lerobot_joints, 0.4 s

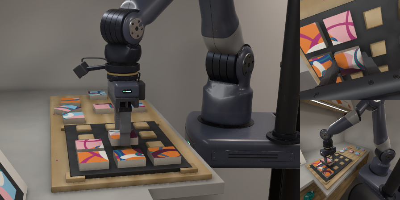R joints -48 33 90 0 57 36, 352 326 53, 0 0 -100, 20 -98 0, 54. Torso joints 426. Camera 323 1143 338, -3 -97 -25, -100 3 2
{"j1.pos": -48.0, "j2.pos": 32.5, "j3.pos": 90.3, "j4.pos": 0.3, "j5.pos": 57.3, "j6.pos": 36.2, "grip.pos": 49, "t1.pos": 426.0}

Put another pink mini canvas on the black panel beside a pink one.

{"j1.pos": -47.9, "j2.pos": 34.1, "j3.pos": 91.3, "j4.pos": 0.3, "j5.pos": 54.7, "j6.pos": 35.7, "grip.pos": 41, "t1.pos": 426.1}
